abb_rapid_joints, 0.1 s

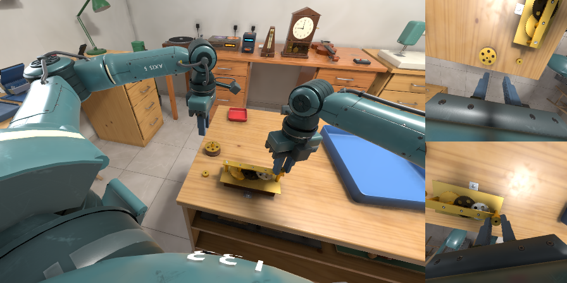R joints 90 -2 -90 74 91 -90 -154, 447 88 89, -1 -1 -100, 77 -64 0, 21. L joints 96 69 -89 109 -86 96 -26, 418 337 129, -1 1 -100, -91 -40 0, 31. Torso joints 321. Base. Head 38 42. Camera 95 52 456, 59 46 -67, 61 -79 0
T_ROB_R: MoveAbsJ [90.5,-2.0,-90.4,74.3,91.1,-90.1,-154.1], vmax, fine, tool0;
T_ROB_R: g_MoveTo 20.6;
T_ROB_L: MoveAbsJ [95.6,69.2,-89.1,109.0,-86.2,95.7,-26.2], vmax, fine, tool0;
T_ROB_L: g_MoveTo 30.5;
Set_torso [321.2];
Set_base [0.0,0.0,0.0];
Set_head [37.8,41.8];

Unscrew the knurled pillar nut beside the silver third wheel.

T_ROB_R: MoveAbsJ [90.5,-2.0,-90.5,74.6,90.7,-89.8,-154.2], vmax, fine, tool0;
T_ROB_R: g_MoveTo 11.6;
Set_base [0.0,-0.1,0.0];
Set_head [37.7,41.8];
